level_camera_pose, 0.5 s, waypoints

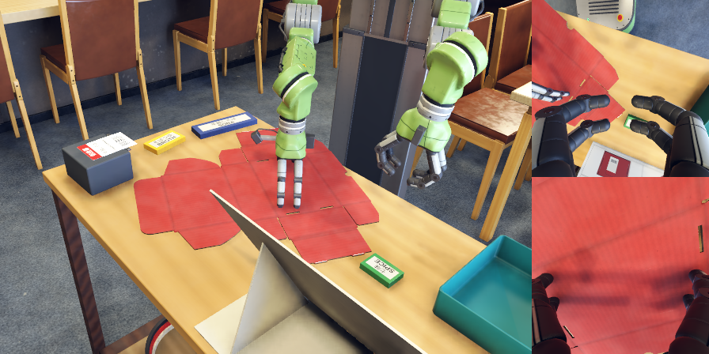R 77 671 974, 0 100 0, 2 0 100, 126, tips 18 -94 133, 18 96 133, -18 95 133, -18 -95 133. L 289 533 812, -15 98 9, 83 18 -52, 26, tips 18 21 131, 18 -21 131, -18 -21 131, -18 21 131. Base. Camera 672, 2 56 83, 100 -4 0
R519668494500600500502500600126t500500500i500500500m500500500r500500500 L572633453485598509583518448026t500500500i500500500m500500500r500500500 B500500500

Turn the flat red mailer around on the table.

R531670498500600500506500600126t499500500i500498501m500498501r500502501
